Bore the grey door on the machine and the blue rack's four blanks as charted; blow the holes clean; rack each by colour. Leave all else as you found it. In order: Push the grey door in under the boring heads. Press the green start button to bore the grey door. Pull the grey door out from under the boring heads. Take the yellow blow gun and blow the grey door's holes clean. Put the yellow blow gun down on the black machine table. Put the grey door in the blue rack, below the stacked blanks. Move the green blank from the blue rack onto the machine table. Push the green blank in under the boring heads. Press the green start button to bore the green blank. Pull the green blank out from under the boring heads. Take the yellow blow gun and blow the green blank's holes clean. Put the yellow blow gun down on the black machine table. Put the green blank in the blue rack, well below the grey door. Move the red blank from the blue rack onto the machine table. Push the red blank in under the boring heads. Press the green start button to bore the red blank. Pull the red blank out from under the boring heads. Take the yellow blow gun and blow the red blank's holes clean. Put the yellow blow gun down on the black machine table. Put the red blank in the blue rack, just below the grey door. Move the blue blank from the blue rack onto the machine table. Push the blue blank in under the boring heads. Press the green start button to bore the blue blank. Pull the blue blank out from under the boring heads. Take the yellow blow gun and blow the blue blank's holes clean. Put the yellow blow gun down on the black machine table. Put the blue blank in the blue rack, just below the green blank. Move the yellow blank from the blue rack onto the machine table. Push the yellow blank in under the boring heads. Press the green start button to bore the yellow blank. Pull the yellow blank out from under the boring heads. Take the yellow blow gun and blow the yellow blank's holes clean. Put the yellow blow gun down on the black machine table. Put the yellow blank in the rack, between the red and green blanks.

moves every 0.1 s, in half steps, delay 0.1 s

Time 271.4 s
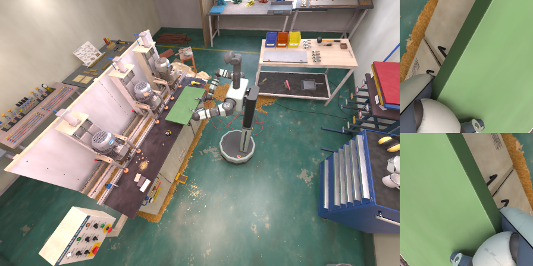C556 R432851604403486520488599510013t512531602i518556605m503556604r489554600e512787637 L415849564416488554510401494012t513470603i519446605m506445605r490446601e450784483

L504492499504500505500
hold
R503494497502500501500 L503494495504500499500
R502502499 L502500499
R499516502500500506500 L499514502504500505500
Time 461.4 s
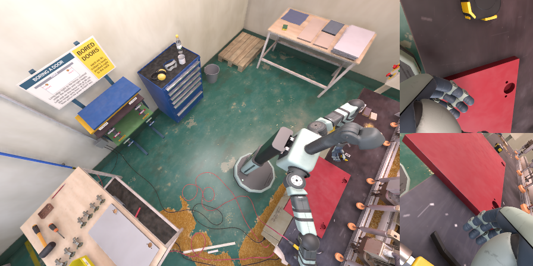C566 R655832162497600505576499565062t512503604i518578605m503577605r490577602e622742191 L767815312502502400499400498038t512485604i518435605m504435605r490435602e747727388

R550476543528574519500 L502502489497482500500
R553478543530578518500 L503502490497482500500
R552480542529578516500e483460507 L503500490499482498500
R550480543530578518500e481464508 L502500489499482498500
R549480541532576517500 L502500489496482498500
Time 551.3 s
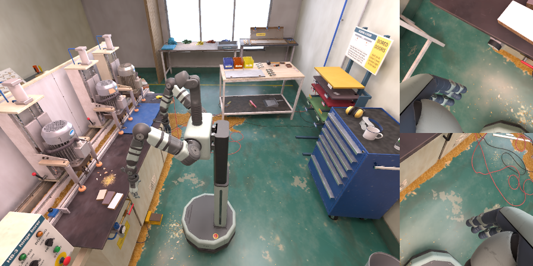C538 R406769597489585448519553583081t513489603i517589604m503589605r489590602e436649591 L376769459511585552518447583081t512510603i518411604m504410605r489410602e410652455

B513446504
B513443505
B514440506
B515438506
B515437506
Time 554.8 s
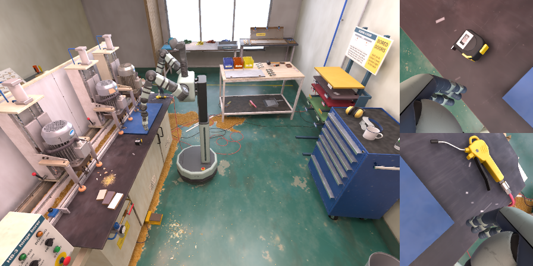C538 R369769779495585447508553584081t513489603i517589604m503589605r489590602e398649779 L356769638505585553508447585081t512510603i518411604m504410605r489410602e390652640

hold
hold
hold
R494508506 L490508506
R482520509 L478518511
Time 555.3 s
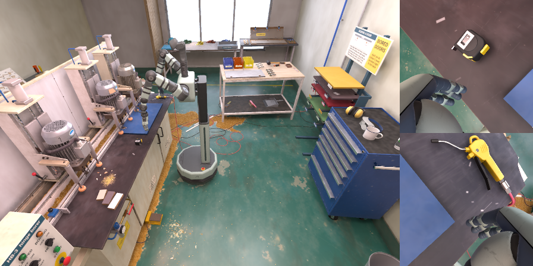C538 R368769778495585447508553584081t513489603i517589604m503589605r489590602e398649779 L355769638505585553508447584081t512510603i518411604m504410605r489410602e390652640

R467536515500502500500 L459534518500502500500
R455550522 L441546524
R449558526500502500500 L433554531500502500500
R451558526500504500500 L437554530500504500500
R465554519 L453552526
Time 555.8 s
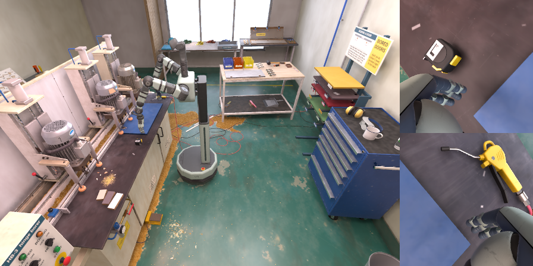C538 R359780783495585447509553584081t513489603i517589604m503589605r489590602e389661781 L343779643506585553509447584081t512510603i518411604m504410605r489410602e381664643

R478548509500502502500 L471546519
R490538494 L489536516
R497526484 L499526516
R499514476 L503514520
R499504470 L505506526
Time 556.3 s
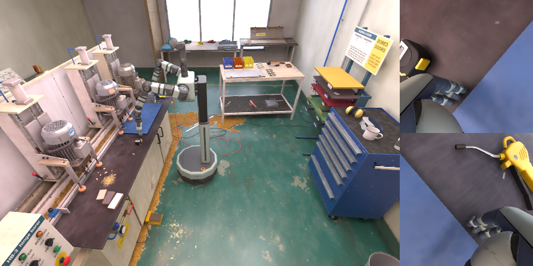C538 R352792784494585447511553584081t513489603i517589604m503589605r489590602e383673781 L335791649507585553510447584081t512510603i518411604m504410605r489410602e376677647

R499502468m500501500 L507502530
R501502468 L509500530
R505502468 L513500530i500504501
R513502467i500494502m499495502 L519500527i500507502m499507502r500505501
R527500469i500492503m499492503r500494502 L533498523i499510504m499510503r500508502
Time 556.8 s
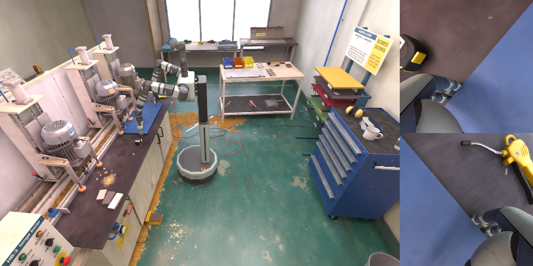C538 R352792780493587450511550586081t513490603i518596601m505596603r490595600e382673777 L336791654506586550510449586081t512510603i519403601m504402603r490403600e376677651

R543500470i499489504m498489504r500492503 L547498518i499512505m498513504r500510503
R557502470i499487505m498487504r500490504 L561498516i498515506m498516504r500512504
R565502470i498485505m497485504r500488504 L571500515i498516506m498517504r499513504
R567502467i498484506m497483504r500487504 L571500515i498517506m499518504r500513504
R567502467i498482506m498481504r500486504 L569500517508502498500i499517505m500519503r500513504
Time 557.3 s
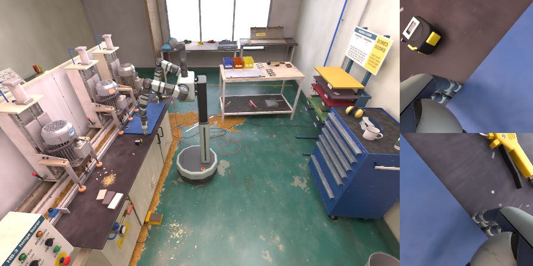C538 R365792778494587451510549586081t513489603i518596601m504598603r490596600e384670778 L349791652505587550510450586081t512510603i518405602m503404604r489405600e377672650

R565502468i499481506m498480504r500485504 L569500519i499518506m500519503r500514504
R565502466i499480506m499480504r500485504 L571498519i499518506m500520503e504490502
R565502464i499480506m499479503r501485504 L571498519i499519506m500521503r501514504
R567502463i499479506m499478503r501485504 L571500521i499520505m500521502r501514503
R565502462i499479506m499478503r501484504 L569500521i500520505m500521501r501514503
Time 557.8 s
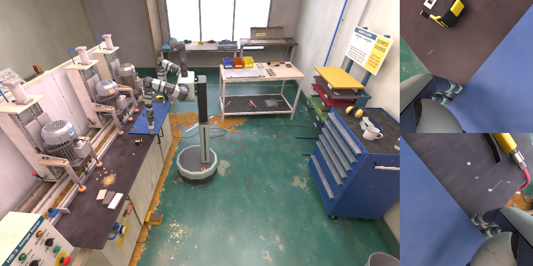C538 R382792777494587452510549587081t513489603i518594602m503595604r489593601e385668781 L365791650506587549511451586081t512510603i517408603m503406605r489408602e379668649

R559502462i499479505m499478502 L565498524i500520505m500522501r501514503
R543500462i500479505m499478502r501485503 L551498526i500521505m500522501r501515503
R529500463i500479505m499478501 L535500529m500523501
R515502465i500478505m499477501 L521500529i499522505
Ri499477505m500477501r501485503 Li499523505m501524501r500515503
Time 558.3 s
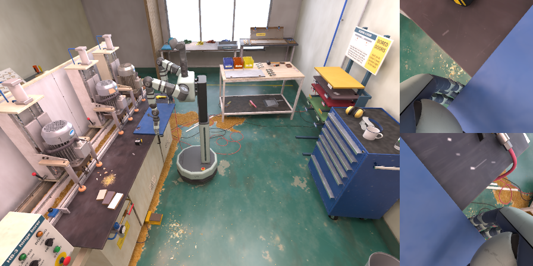C538 R393792776494587452510548587081t513489603i518592603m503593605r489591602e386669783 L377791648506587548511451587081t512510603i518408603m503407604r490409602e379667648

Rm500477501 Lr500515503
R501500466i499477505m500476501 Li499524505m501525501r500516503
Rt500502501i499479505m500479501r501487502 L507500534
R499500470t500508501i500493502m500492501r500496501 L507500530m500525501
R499500478t500513503m500494501r500498501 L505500524i499523505m500526501
R502500490m500494501r500498501 L504500510
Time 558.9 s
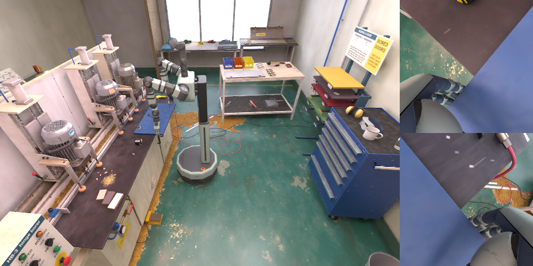C538 R394792776494587452510549587081t513492604i518592603m503593605r489591602e386669783 L377791648506587548511451587081t512510603i518409603m503408604r489410602e379667648

R504502508i500490503m500492502 L502500496
R505492520 L499488486i500515503m501518500r501508501
R505474526i500492503 L499472482i500510501m501512500r500502501
R501458528498492502500t500502500i500494503m500495501 L499456480506498500500i500504500m501505500r500492499
R491452526504480506500t500503499 L497448480510496502500i500490498m500490501r500488498
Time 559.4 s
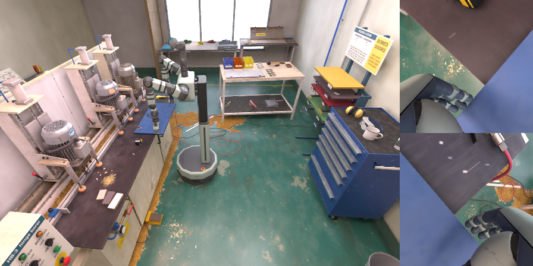C538 R394789781494585448510552585072t513503606i518586605m503588605r489589603e390666789 L376787643506585552511447584067t512510603i517430608m504431606r490422605e381665642

R477460525512460512500t500504500i500497501m500497500 L493456482516492501500i500482496m499482500r500490498
R463476529521440515500t500494498i500499499r500497499 L489472486524488503500i501483496m499483499r500494498
R453490534525428519500i500501499m500496500r500496499 L485484487530484505500i501489497m500489498
R451498536525422521500i500501499m500496500r500496500 L484490489530484505500m500495499
R453500538527420519500t500497500i500502499r500495500 L486490491530484505500
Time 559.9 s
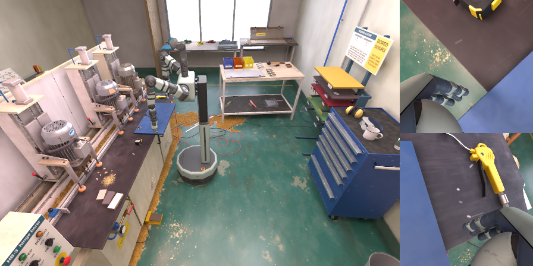C538 R387782789504591460467539586068t513501605i518580607m503584606r489586602e395658789 L374778640499574567505433574081t512510603i518416606m503412606r490411602e389657626

R453500540527418521500i500503498 L488488492530484505500i500497499
R453500540527416521500t500501501i500504499m500500499 L488488492532484505500
R457498538527418521500t501519501i500498501m500495500 L488490492532484505500
R461498537523418519500t500500499i500506498m500499500 L488492492530484505500
R470498541519416515500t500496499i500503498m500501500 L488492494528484505500
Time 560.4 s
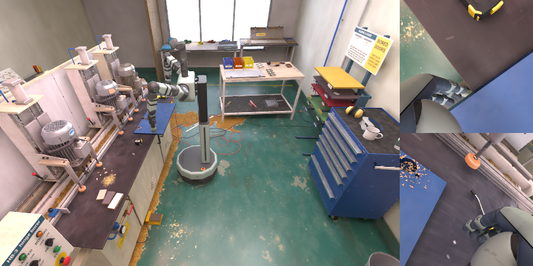C538 R372782801505599491407508535060t513507606i518579607m503579605r489581602e401663800 L368775639483549586499413549081t512510603i518411604m503410605r490410602e397661607

R480498545512414512500i500502498m500502500 L488494494526486503500
R492498546506414508500i500498500 L490494494524488503500
R500498548502414504500i500499500 L492494494522488503500
R504496548500412502500 L492492496522488503500
R504496548500410500500 L490492496522488503500
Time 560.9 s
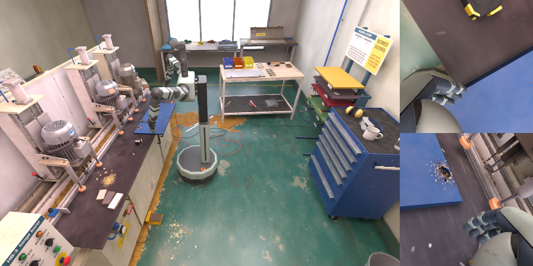C538 R368782813500600500406500465069t513499605i518581606m503580605r489581602e406671810 L365772637472529591497404529081t512510603i518411604m503410605r490410602e405669595

R504496548500412500500 L490494494520488503500
R504496548500414500500 L490494496522488503500
R504498546500418500500 L492494496520488503500
R503498538502434500500 L494494496516492503500
R505496528502456500500 L496496498512494504500
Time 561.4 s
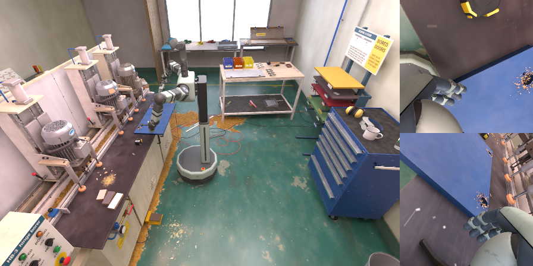C538 R368782827500600500468500405069t513499604i518581605m503581605r489581602e407688817 L361770636460508591497400508081t512510603i518411604m503410605r490410602e411676588

R503496516502474500500 L500498498508496502500
hold
hold
hold
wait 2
R502496496
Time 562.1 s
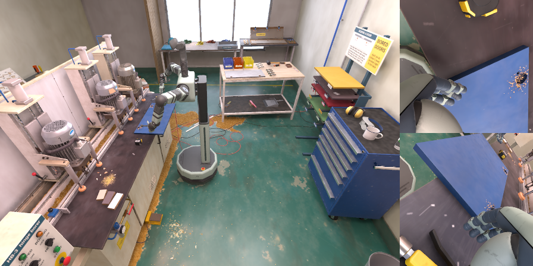C538 R368782830500600501484501401069t513499604i518581605m503581605r489581602e409696818 L360769636458503591498400503081t512510603i518411604m503410605r490410602e412679586

L504498500
hold
hold
hold
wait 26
R504506498
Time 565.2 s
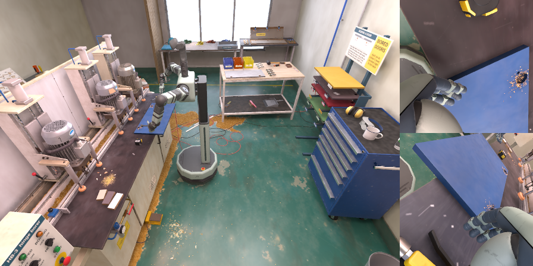C538 R368781830500600501484501401069t513499604i518581605m503581605r489581602e409696818 L360769636458503591498400503081t512510603i518411604m503410605r490410602e413679586

R504518498498498500500
R504534500498496500500
R506546500500496500500
R506548500
R504542498500498500500
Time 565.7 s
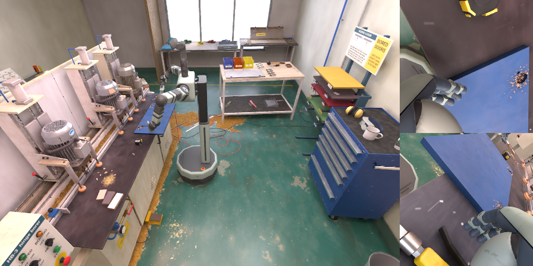C538 R369790830500600500486500401069t513499604i518581605m503581605r489581602e409702818 L360769636458503591498400503081t512510603i518411604m503410605r490410602e413679586

R504534498
R502526498
R502518498
R502512498
hold
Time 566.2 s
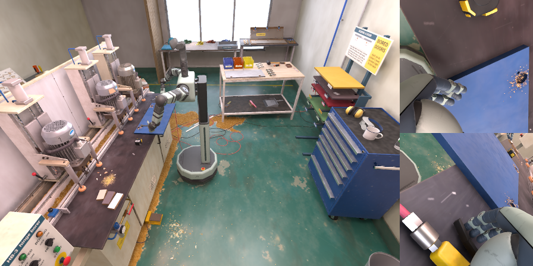C538 R369798830500600500487500401069t513499604i518581605m503581605r489581602e410711818 L360769636458503591498400503081t512510603i518411604m503410605r490410602e413679586

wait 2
Rt500503500i500497500m500497500r500497500
Rt500505500i500495500m500495500r500495500
Rm500495500r500495500
Rt500505500i500495500m500495500r500495500
Rt500505500i500495500m500495500r500495500
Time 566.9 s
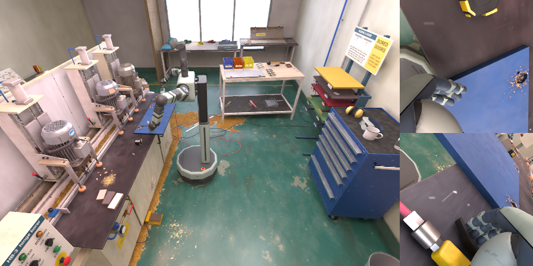C538 R369798830500600500487500401061t513503605i518577605m503576605r489577602e410711818 L360769636458503591498400503081t512510603i518411604m503410605r490410602e413679586

Rt500505500i500495500m500495500r500495500
Rt500504500i500495500m500495500r500495500
Rt500504500i500501500m500495500r500495500
Rt500499500m500495500r500495500
Rm500495500r500495500
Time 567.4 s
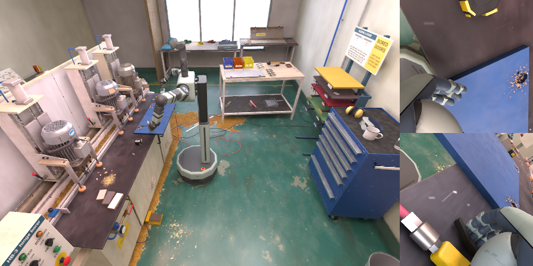C538 R369798829500600500487500401050t513507605i518572605m503569605r490569602e410711818 L360769636458503591498400503081t512510603i518411604m503410605r490410602e413679586

Rt500505500i500497500m500499500r500497500
Rt501525496i500487499m500495498
Rt503541488i500477497m500490497
Rt504545483i499474495m500487496r500493499
R502494498t502533486i500477494m501488496
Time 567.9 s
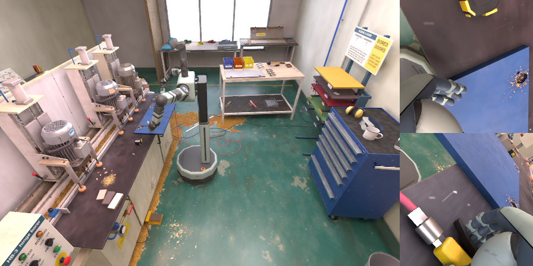C538 R369799830500600500487500401034t515519604i517567605m503564604r490565602e410711818 L360769636458503591498400503081t512510603i518411604m503410605r490410602e413679586

R500486498t498532485i500470491m501483496r500494499
R500476498t496532484i501470490r500495499
R500462496t495533484r500496500
R504452492500498498500t493535482r500496500
R511446482502500496500
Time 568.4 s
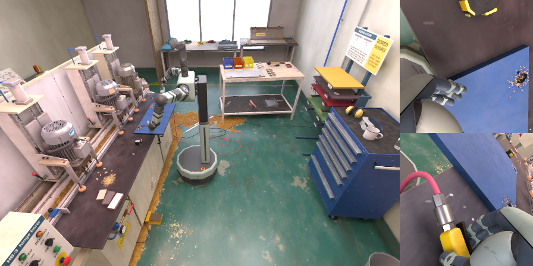C538 R369794830500600500486500401025t522523603i515563605m503557605r490556601e410708818 L360769636458503591498400503081t512510603i518411604m503410605r490410602e413679586

R521444467502502490500t492536481i502473491m501488495r500496499
R532442453503506484500e461400467
R542444442505510478500t491536481r501496499e456392450
R548444436507512476500e458400440
R548448432507510474500t490537481e461416433
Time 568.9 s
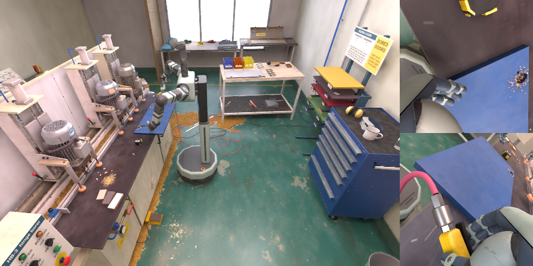C538 R376781821512599502481504402025t520522604i515563605m504557605r489554601e402685811 L360769636458503591498400503081t512510603i518411604m503410605r490410602e413679586

R541452428507510474500
R533458421507512472500
R521468413505512472500
R513476409505510474500t492538480i502475492
R507480412505510476500
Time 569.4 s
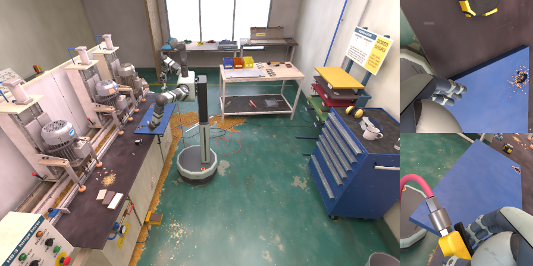C538 R386770803534594505472515405026t517521604i516562605m504557605r490555601e393666793 L360769636458503591499400503081t512510603i518411604m503410605r490410602e413679586

R503484424503510478500
R504490444501506484500i499479493
R505494468502502490500i498481494m500489496
R504496488
R502498496
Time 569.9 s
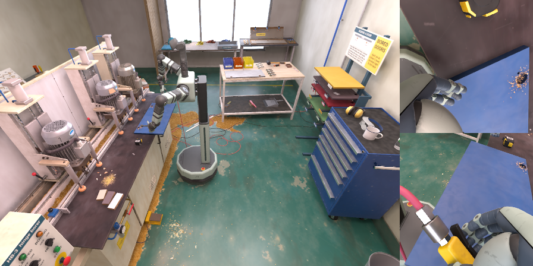C538 R388766783553585505468526409027t508519604i520559605m504558605r490559602e389661780 L360769636458503591498400503081t512510603i518411604m503410605r490410602e413679586

Rt503540481m500488495
hold
hold
hold
Rt504540480i498481493r500491497
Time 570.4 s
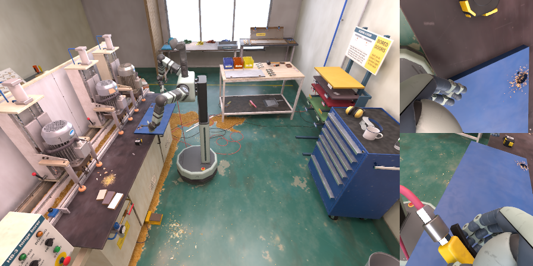C538 R388765783553585505468526409027t509519604i519559605m504558605r490559602e389661780 L360769636458503591498400503081t512510603i518411604m503410605r490410602e413679586

hold
hold
hold
Ri501479493r500494498
hold
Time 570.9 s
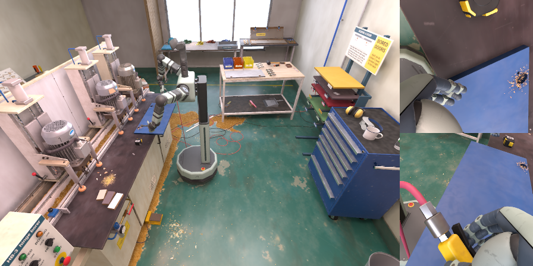C538 R388766783553585505468526409027t512519604i517560605m504557605r490557601e389661780 L360769636458503591498400503081t512510603i518411604m503410605r490410602e413679586

hold
hold
hold
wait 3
Rt502540481
R500498498
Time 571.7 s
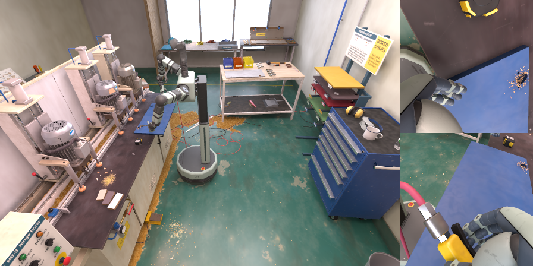C538 R388766783553585505468526409027t512519604i519560605m504557605r489557601e389661780 L360769636458503591498400503081t512510603i518411604m503410605r490410602e413679586

R499498484
R497498464
R491498432498496500500
R488498404498494500500
R486500388500494500500
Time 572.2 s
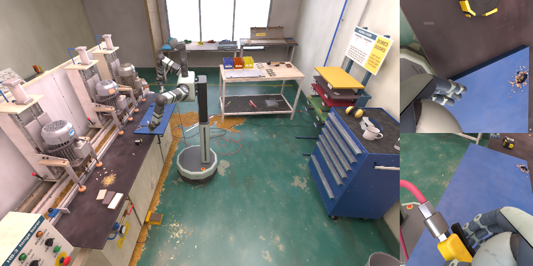C538 R387766778553585505468526409027t513519604i519560605m504557605r489557601e388660775 L360769636458503591498400503081t512510603i518411604m503410605r490410602e413679586

R484500383500494500500
R484498381498494500500
R486498382498494500500
R486500382498492500500
R484500381496492500500
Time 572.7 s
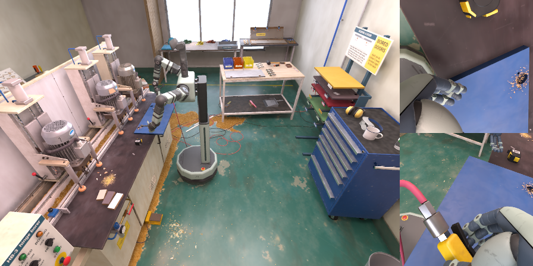C538 R382766743553584508474526407027t513519604i519560605m504557605r489557601e386658757 L360769636458503591498400503081t512510603i518411604m503410605r490410602e413679586

R485500378496494500500
R486500382498494500500
R486500382498494500500t502540480m500489496r501494498e495518460
R484500383498494500500e491524474
R484498389498494500500e489528480
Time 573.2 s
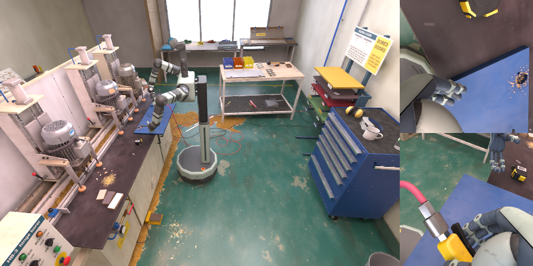C538 R378766710553584510480525405027t513519604i519560605m504557605r489557601e386661742 L360769636458503591498400503081t512510603i518411604m503410605r490410602e413679586

R486498396498494500500e485534485
R489498418e487530486
R494498446498498500500e492524490
R499498476 L502498502
R502496494
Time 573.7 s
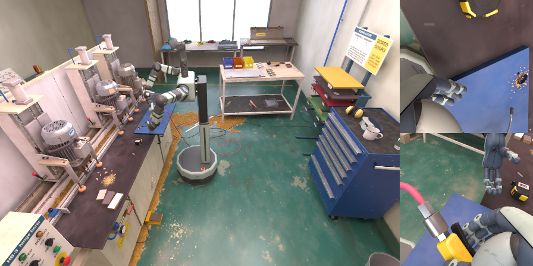C538 R374766685553584512483525405027t514519604i519560605m504557605r490557601e383667737 L360769636458503591498400503081t512510603i518411604m503410605r490410602e413679586

hold
R502498502498498500500
hold
hold
hold
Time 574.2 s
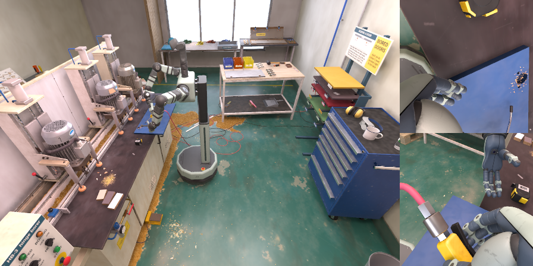C538 R374766684553584512483524404027t514519604i519560605m504557605r490557601e383668737 L360769636458503591498400503081t512510603i518411604m503410605r490410602e413679586

hold
hold
hold
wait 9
R503500520498498502500
R502502544498498506500
